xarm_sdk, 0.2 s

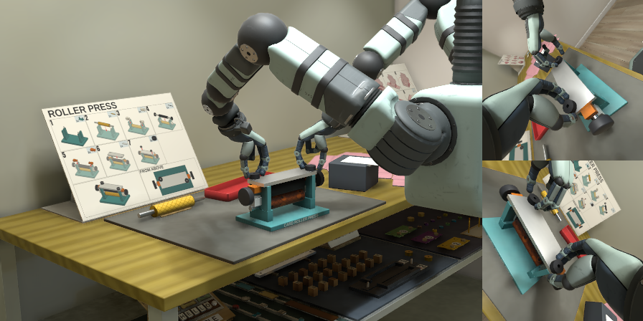R 460 -68 130, 0 0 -100, 99 16 0, 30, tips 12 18 105, 20 60 105, 5 61 105, -8 34 54. L 519 78 131, -1 1 -100, 5 100 1, 29, tips 12 -19 104, 20 -61 105, 5 -60 105, -8 -34 54. Base. Camera -460 1219 493, 65 -73 -22, -75 -66 -2
right.set_servo_cartesian([460.3, -68.0, 129.6, 180.0, 0.0, 99.5])
right.set_gripper_position(315)
right.move_thumb(12.5, 18.2, 104.6)
right.move_index(20.4, 60.3, 105.2)
right.move_middle(5.1, 60.9, 105.5)
right.move_ring(-8.3, 33.8, 54.0)
left.set_servo_cartesian([518.9, 78.2, 130.9, 179.6, -0.4, 176.9])
left.set_gripper_position(309)
left.move_thumb(12.3, -18.7, 104.0)
left.move_index(20.3, -60.7, 105.4)
left.move_middle(5.4, -60.5, 105.2)
left.move_ring(-8.1, -33.6, 54.2)
base.move(0.0, 0.0, 0.0)

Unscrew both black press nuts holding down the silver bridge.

right.set_servo_cartesian([462.0, -67.9, 128.3, 180.1, 0.1, 72.2])
right.set_gripper_position(306)
right.move_thumb(12.6, 18.8, 104.2)
right.move_index(20.3, 60.4, 105.2)
right.move_middle(5.1, 59.9, 105.5)
right.move_ring(-8.3, 33.8, 54.3)
left.set_servo_cartesian([519.0, 77.6, 130.2, 180.1, -0.7, 149.9])
left.set_gripper_position(311)
left.move_thumb(12.5, -18.3, 104.0)
left.move_index(20.3, -59.7, 105.4)
left.move_middle(5.3, -60.1, 105.2)
left.move_ring(-8.1, -33.8, 55.3)
